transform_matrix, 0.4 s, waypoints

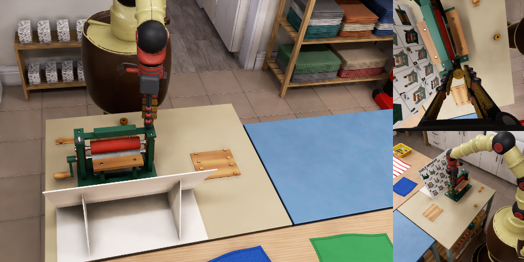R 549 -253 208, 0 0 -100, -78 62 0, 28. Base. Camera 1307 -782 1017, -53 51 -68, 62 78 11
matrix: -0.620 -0.785 -0.002 0.549 -0.785 0.620 0.000 -0.253 0.002 0.001 -1.000 0.208; gripper: 0.028
base: 0.000 0.000 0.000

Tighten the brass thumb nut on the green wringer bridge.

matrix: -0.996 0.092 0.005 0.549 0.092 0.996 0.002 -0.253 -0.005 0.003 -1.000 0.208; gripper: 0.014
